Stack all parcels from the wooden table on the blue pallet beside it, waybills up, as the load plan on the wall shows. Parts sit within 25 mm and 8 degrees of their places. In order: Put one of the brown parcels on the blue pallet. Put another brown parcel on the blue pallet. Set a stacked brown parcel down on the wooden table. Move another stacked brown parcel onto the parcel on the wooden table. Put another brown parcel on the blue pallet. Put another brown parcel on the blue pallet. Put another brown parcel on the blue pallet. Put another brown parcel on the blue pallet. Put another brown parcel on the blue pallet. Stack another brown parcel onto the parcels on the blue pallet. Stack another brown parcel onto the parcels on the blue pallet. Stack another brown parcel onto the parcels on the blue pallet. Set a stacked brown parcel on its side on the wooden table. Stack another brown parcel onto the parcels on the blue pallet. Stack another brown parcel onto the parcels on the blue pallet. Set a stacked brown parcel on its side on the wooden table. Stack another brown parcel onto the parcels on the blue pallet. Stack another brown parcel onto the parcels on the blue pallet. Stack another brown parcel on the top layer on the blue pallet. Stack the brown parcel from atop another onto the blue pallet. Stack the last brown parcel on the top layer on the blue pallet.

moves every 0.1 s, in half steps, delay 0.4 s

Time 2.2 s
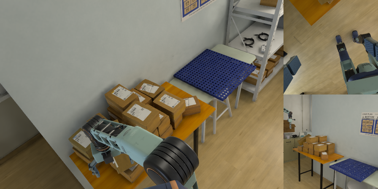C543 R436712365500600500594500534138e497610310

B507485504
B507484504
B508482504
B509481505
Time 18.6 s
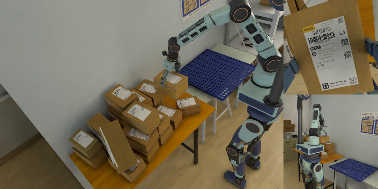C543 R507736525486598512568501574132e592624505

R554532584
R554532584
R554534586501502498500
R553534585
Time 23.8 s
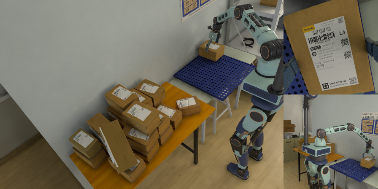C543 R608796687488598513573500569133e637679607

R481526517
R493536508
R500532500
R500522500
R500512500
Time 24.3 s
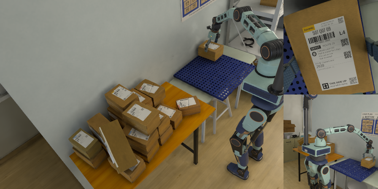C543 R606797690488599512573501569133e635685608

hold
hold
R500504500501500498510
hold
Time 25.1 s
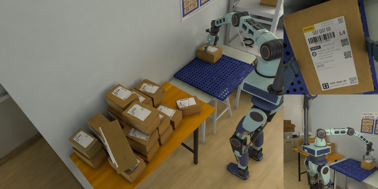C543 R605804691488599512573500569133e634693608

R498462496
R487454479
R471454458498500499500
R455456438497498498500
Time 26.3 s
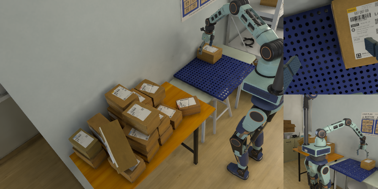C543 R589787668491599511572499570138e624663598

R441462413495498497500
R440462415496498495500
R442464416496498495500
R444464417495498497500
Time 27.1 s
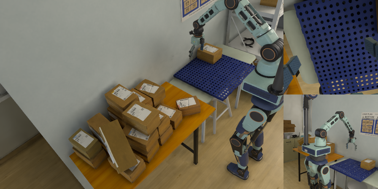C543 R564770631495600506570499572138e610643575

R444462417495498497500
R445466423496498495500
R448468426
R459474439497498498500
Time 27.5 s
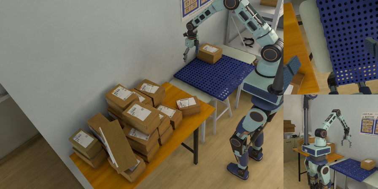C543 R551762613497600503569500572138e605638564

R474482460
R487492483
R496498495
hold
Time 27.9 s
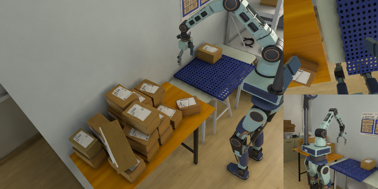C543 R539754595499600501568499573138e601635555

hold
hold
B500502500
B500506500
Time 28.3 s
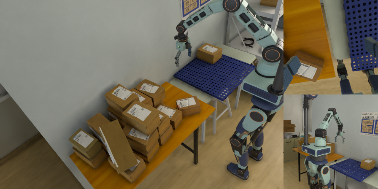C543 R535752590500600500568500574138e600635553

B500510500
B500514500
B500518500
B500522501
B500525501
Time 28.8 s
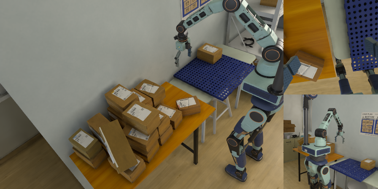C543 R534752589500600500568500574138e598635551

B500528500
B500530500
B500532501
B500534501
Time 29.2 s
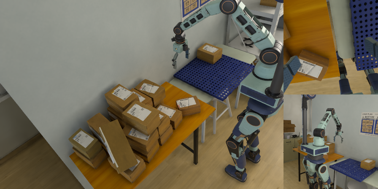C543 R529752584500600500568500574138e594635547

B500536501
B500538500
B500538500
B500538501
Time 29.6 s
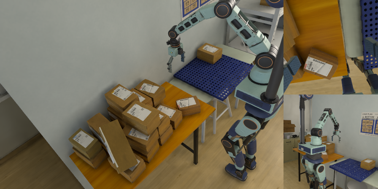C543 R519752575500600500567500574138e584635538

B500537501
B500537501
B500535500
B500534500
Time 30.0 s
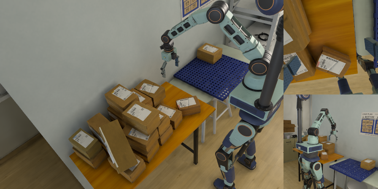C543 R507752563500600500567500574138e572635526

B500531501
B500529501
B500526500
B500524500
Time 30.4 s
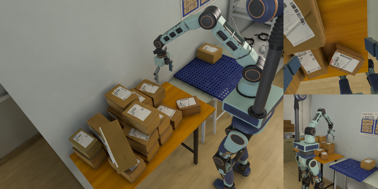C543 R495752552500600500567500574138e560635515

B499521501
B499517501
B500513500
B501509500
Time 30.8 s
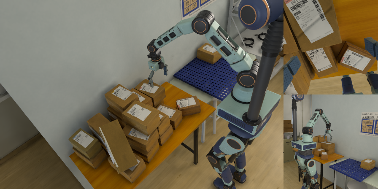C543 R486752543500600500567500574138e551635506

B500505500
hold
hold
hold
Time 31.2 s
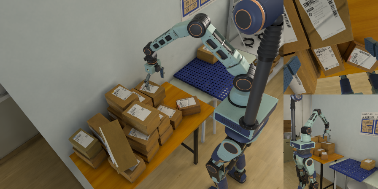C543 R480752537500600500567500574138e545635500

hold
hold
R511514493505500496500
R522530485510500492500
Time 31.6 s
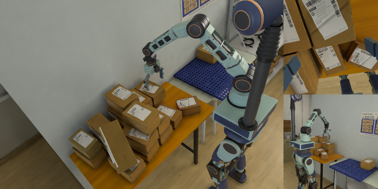C543 R479752536500600500567500574138e544635499

R531546479514500487500
R535554479516502484500
R528554484513502489500
R515548490508500493500
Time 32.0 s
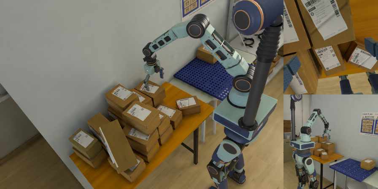C543 R480753536501600501567498574138e544635499

R506546497
R500544500
R494530506
R488516512
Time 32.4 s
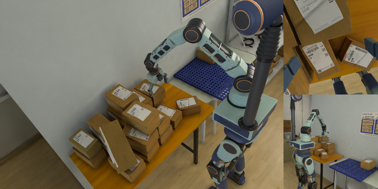C543 R487765531511599512567484573138e537638492

R491508516
R496502519
R505500519
R512500519
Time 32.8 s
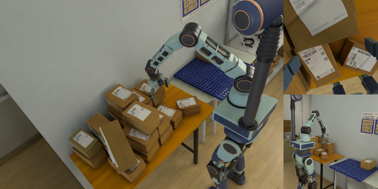C543 R487773531512598513566482573138e534642493

R516500521
R518500520
R517500519
R516500516
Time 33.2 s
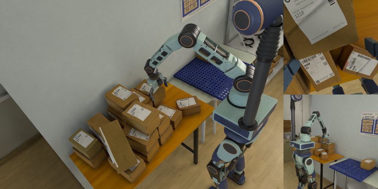C543 R486774535512598513566483573138e533644495

R509500512
hold
hold
hold
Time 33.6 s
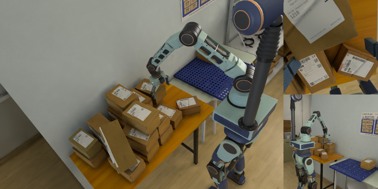C543 R490774539512598513566483573138e535643497

R499488497
R496476495
R498460496
R498448499
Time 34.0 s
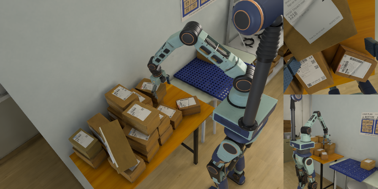C543 R491774541512598513566483573138e536643498

R493440505493494505500
R485442510488486509500
R482448515485484510500
R481460512485484510500
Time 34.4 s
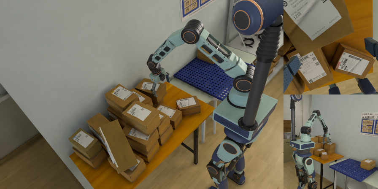C543 R491766540512598513566483573138e539638496

R484472512488488509500
R489482507492492507500
R494490503495496504500
R500498500499498502500
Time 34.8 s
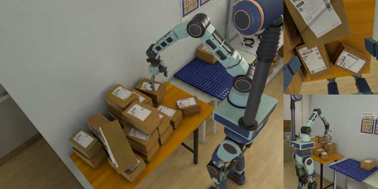C543 R487755542504600505560493580138e545635500

R500500500
hold
R497502501
R489512507501500498500
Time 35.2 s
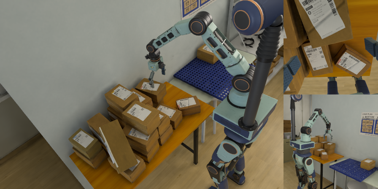C543 R485752543500600500555500583138e548634504

R478526515505500496500
R464542525507500495500
R454552531510500494500
R460554530509500496500
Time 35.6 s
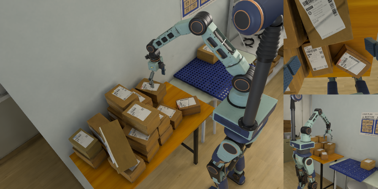C543 R484753544500600500555500584138e547635504

R472550521506498497500
R487544511
R495542504
R501530505502500501500
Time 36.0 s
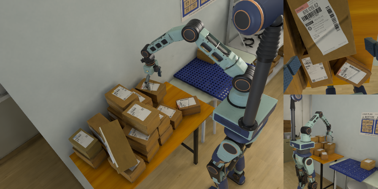C543 R477762549504600505555493583138e539644506

R505518507
R505508507499500502500
R503504506495500504500
R502504504494500506500
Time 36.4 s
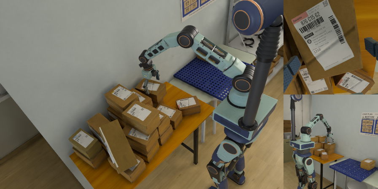C543 R474771551506600507554491584138e533652508

R501506503494500506500
R500506500493500505500
R500508500494500503500
R500514500496500502500
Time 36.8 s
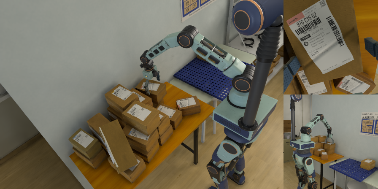C543 R475773553504600505554493584138e533654510

R500518500
R500514500
R500506500500500500500
hold
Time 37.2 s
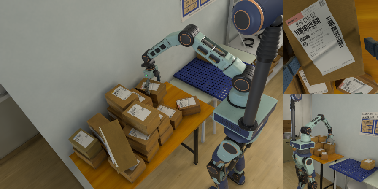C543 R475775553500600501554499584138e535654513

R500500500500500500486
hold
hold
hold
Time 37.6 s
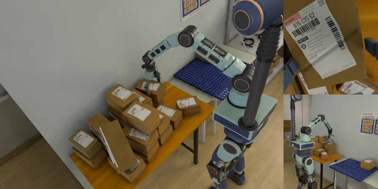C543 R475777553500600500555500584138e535656514

hold
hold
hold
R502502501500500500494
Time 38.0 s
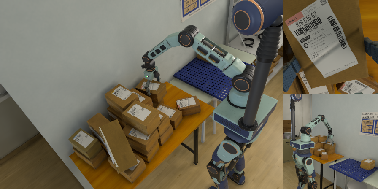C543 R475777553500600500554500584128e535655514

hold
hold
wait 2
R502484501
R503466502500502500500
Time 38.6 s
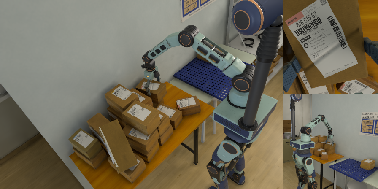C543 R475777553500600500554500584127e535655514

R509442508502506501500
R526434515502512501500
R555458530500522500500
R578492541500532500500
R584512547499536502500
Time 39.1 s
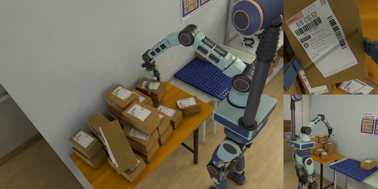C543 R475774553500600500555500584127e536654514

R584516547500536500500
R583520544501538498500
R579520544500536500500
R579520544500536500500
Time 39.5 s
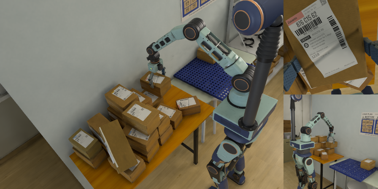C543 R486766559500600500568500573127e543645514

R579520544500536500500
R578522541500538500500
R576520540501536498500
R575520542503536499500
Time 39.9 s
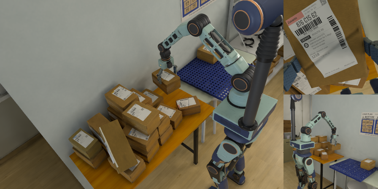C543 R504770569500600500586500551127e549644518

R576520540502536501500
R575520539500536500500
R574518541501536498500
R574520541503536499500
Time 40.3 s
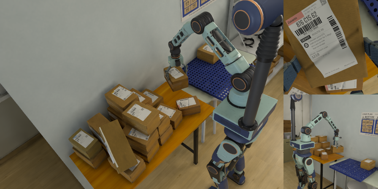C543 R522776578500600499597500525127e554645524

R575518542502536501500
R578520541500538500500
R579520544501536498500
R578522541503536499500
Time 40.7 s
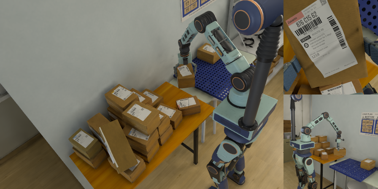C543 R538781587500600499600500497127e559647530

R577520543503536499500
R583522544503536499500
R580522545502536501500
R581520543502534501500
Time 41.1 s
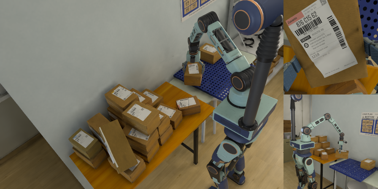C543 R555786596500600499595499469127e565652537

R578520541501532498500
R561516534501526498500
R541510524503516499500
R521502512503508499500
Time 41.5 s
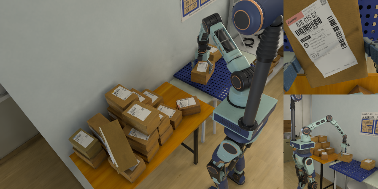C543 R573791606500600500582500443127e573659544

hold
hold
hold
hold
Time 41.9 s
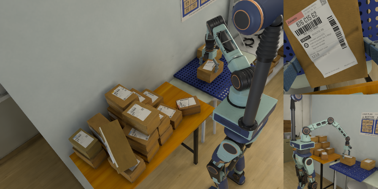C543 R587795613500600500570500428127e579666549

R498514499
R496528500
R496532500
R497526498
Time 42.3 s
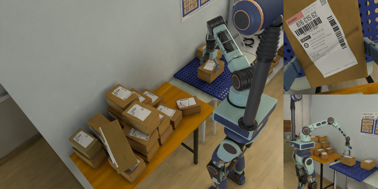C543 R587795614500600500569500428127e579666549

R498522499
R500520500
hold
hold
